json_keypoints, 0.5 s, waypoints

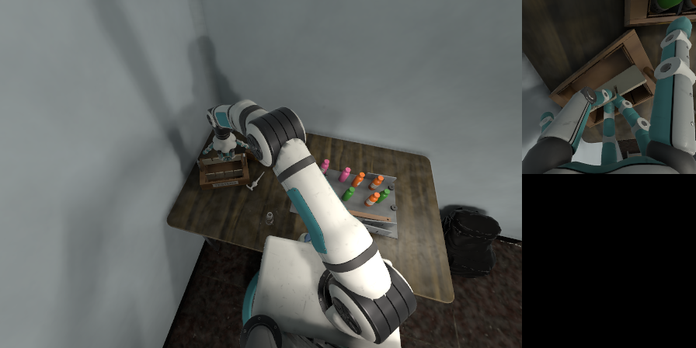R 548 471 119, 0 1 -100, -94 -35 0, 3, tips 0 -6 145, 106 -34 135, 6 9 148, -6 9 148, -104 -34 137. Base. Camera 9 204 923, 51 10 -86, 20 -98 0
{"arm": {"points": [548.0, 470.5, 238.9, 558.6, 475.3, 119.0, 537.4, 467.4, 118.9], "thumb": [0.0, -5.9, 145.3], "index": [106.0, -34.5, 135.3], "middle": [6.1, 8.9, 148.3], "ring": [-6.4, 9.2, 147.6], "little": [-104.2, -33.8, 136.8]}, "base": [0.0, 0.0, 0.000]}

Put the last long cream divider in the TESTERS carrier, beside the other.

{"arm": {"points": [549.4, 462.7, 227.0, 553.6, 472.3, 107.1, 534.9, 465.3, 107.5], "thumb": [0.0, 4.8, 137.9], "index": [108.0, -35.1, 134.2], "middle": [1.0, 1.0, 143.2], "ring": [-1.3, 1.1, 142.4], "little": [-105.7, -34.4, 136.0]}, "base": [0.0, -0.1, 0.000]}
